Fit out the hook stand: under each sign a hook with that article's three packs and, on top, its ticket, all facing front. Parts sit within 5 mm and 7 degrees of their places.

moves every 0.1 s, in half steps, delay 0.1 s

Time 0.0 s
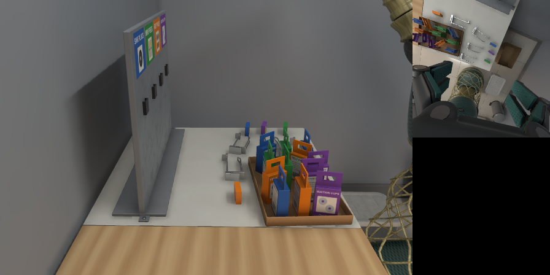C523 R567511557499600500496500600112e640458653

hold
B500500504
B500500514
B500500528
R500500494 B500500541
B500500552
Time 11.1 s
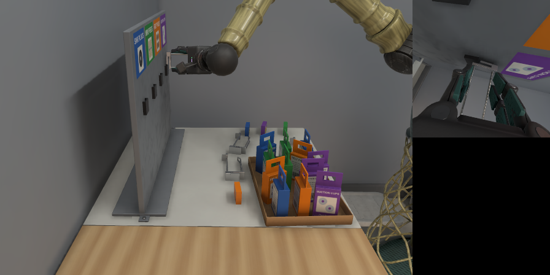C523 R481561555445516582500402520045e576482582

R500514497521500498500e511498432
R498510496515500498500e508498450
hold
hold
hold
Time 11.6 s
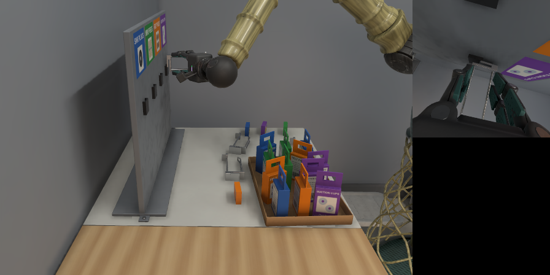C523 R482563555445508583499400509045e577482572

R500510500507498501500
R501518499513498501500
R501522499513500501500
R500518497508500500500
R501512499
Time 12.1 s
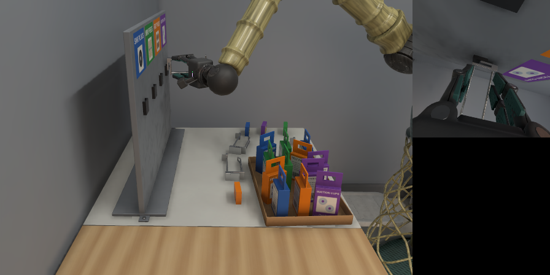C523 R482567555445501583500400501045e576485567

R501506499
R500502500500500500500
hold
hold
R500498500500500500517
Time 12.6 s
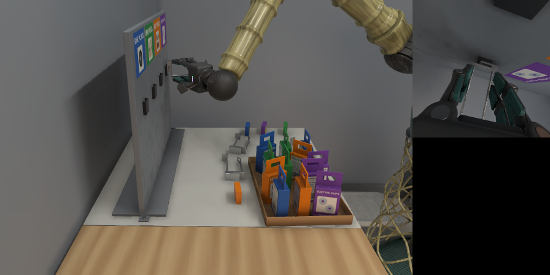C523 R482568554445501583499400500045e576485567

hold
hold
R503500500
hold
hold
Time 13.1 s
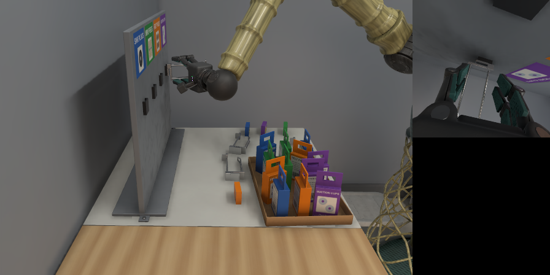C523 R482568555445501583499400500062e576485567

hold
R511498483e510496474
R525500464e525488449
R545502449496496499500
R562510448488490495500e517476505
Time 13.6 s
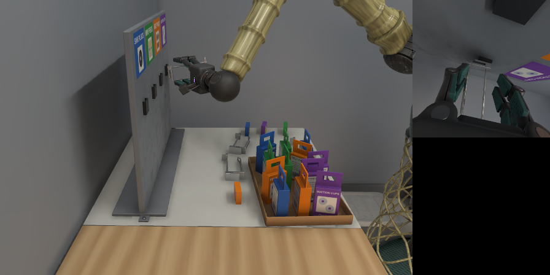C523 R485569549444501583499400501062e580483560

R578526468475478485500e513462566
R590542485462468476500e517448608
R604548490456462471500e520450632
R610550487455460466500e517464646
R608554486456460462500e513484654
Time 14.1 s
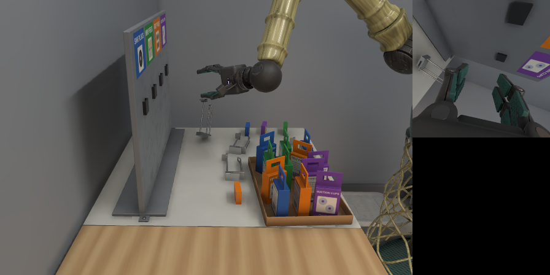C523 R509578542428534560478406526062e585472587

R608556486459458459500e508504662
R609554488462458459500e505522665
R611552488464458456500e503540665
R613552487467458453500e501558661
R613554487468458452500e501574653
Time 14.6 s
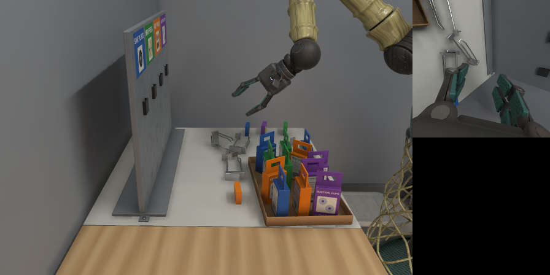C523 R539593537435575512434436538062e587479629

R613554487471458449500e500584639
R613552487474458449500e498588620
R607548487478458450500e495588596
R600546489481462453500e492586574
R583540489486468460500e488574549
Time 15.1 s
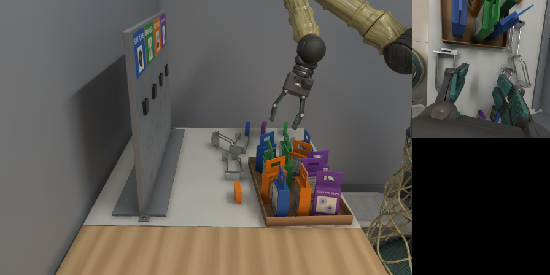C523 R569606534476594474403480516062e586500657

R566538493490476469500e486562530
R539532496495486482500
R518526498498492490500
R504514498
hold
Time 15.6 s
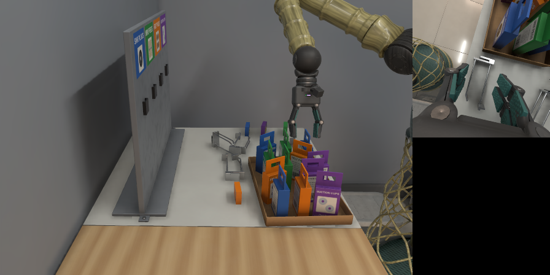C523 R581615532499594466400500501062e583509660

hold
hold
hold
R501512496
R501524490499502501500
R501530487
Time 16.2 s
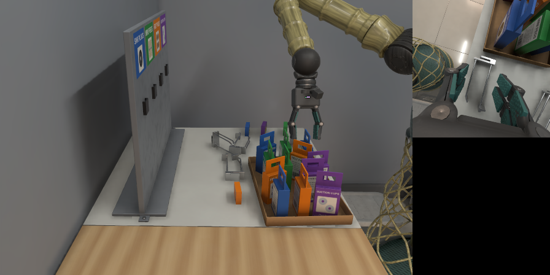C523 R581617532500594466400500501062e582509658

R502532489
R501528490
R500524492e484508482
R500514494e490510493
Re497504497
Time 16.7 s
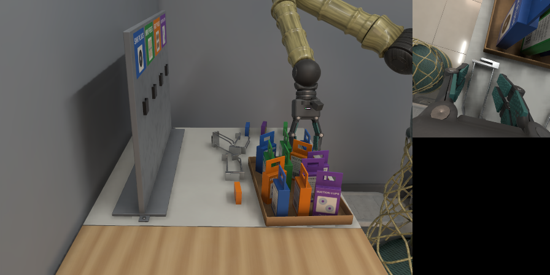C523 R581625529499594466400500502062e578509652

hold
R501498499500500500472
hold
hold
R500502500
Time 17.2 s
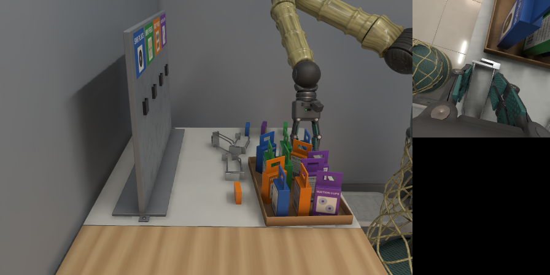C523 R581625529499594466400500502045e578509652

hold
hold
R499480499
R490456499503504503500
R465438500513518509500
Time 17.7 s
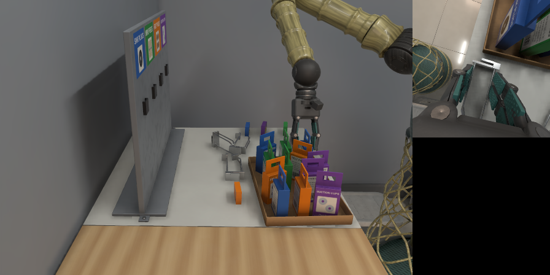C523 R580620529498594466400499503045e579507653

R436432498525532517500e520408440
R414432496535542524500e520388402
R401432496537548528500e523384377
R395430499538552530500e528390363
R392428499538552532500e529404353
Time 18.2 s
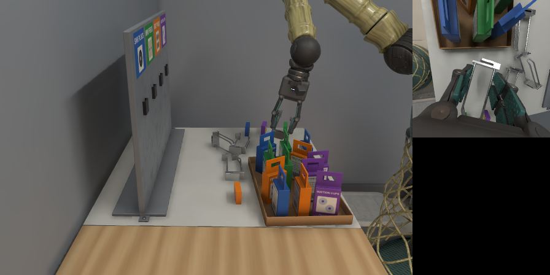C523 R557602529472596501411474537045e585480628

R391426497540552534500e529420345
R392426499538550535500e528438343
R392426499540548537500e525458340
R394426500541548538500e520476336
R395428499543546539500e514496334
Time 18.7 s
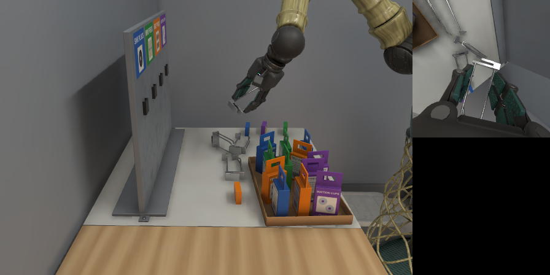C523 R527582530457575551449434555045e591466587

R394428497545544539500e509518337
R395428499547540541500e500538340
R404432498547536538500e494554356
R418442498544530532500e488564377
R433458496536520525500
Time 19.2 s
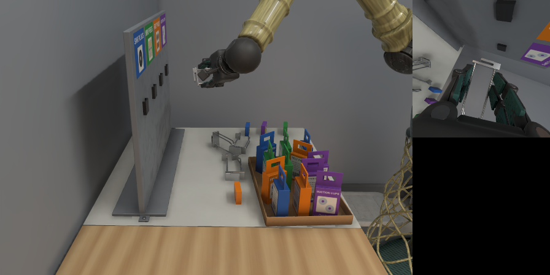C523 R502565531465536586489407535045e590473554

R449476496523510516500e496546428
R465492500512504508500e505530445
R482498499e507514466
R496500499
hold
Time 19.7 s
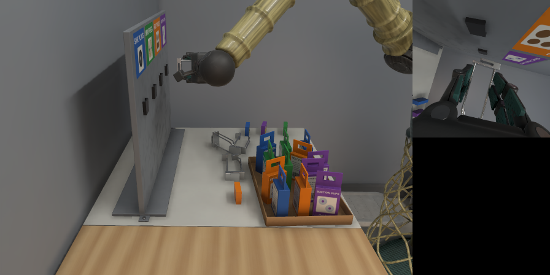C523 R491561530469520593501402521045e589484537

hold
hold
hold
R485498489500498500500
R468496479500496500500
R456496473
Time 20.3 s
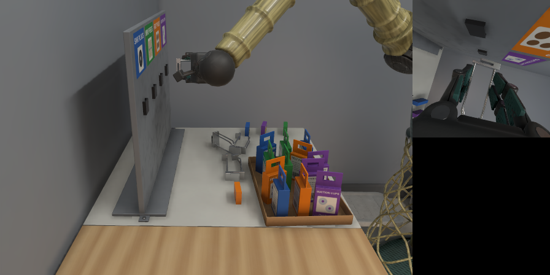C523 R489560529468520593501402521045e588486535

R454494476
R461494483e480530492
R471498490
R484506496
R496510499
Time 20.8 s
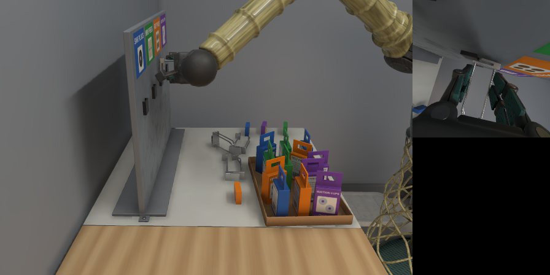C523 R479560524468520593500402521045e584493532

R497508503503500500500
R497508506506500500500
R497512503513498501500
R499514501521500501500
R497510500517500499500
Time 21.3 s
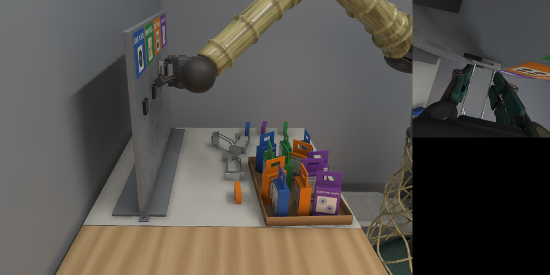C523 R479562524467513594500401514045e584497528

R497504503
hold
hold
R499508501507500501500
R501518499513500501500
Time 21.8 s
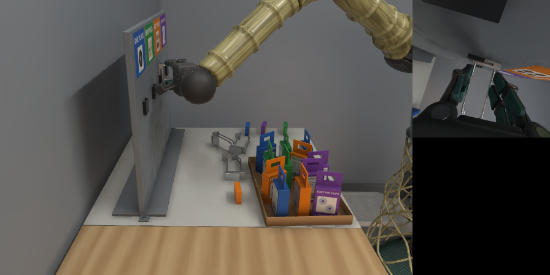C523 R479563524467509594500400509045e584498527

R501522499513500501500
R501518499508500500500
R500512500
R500506500
hold
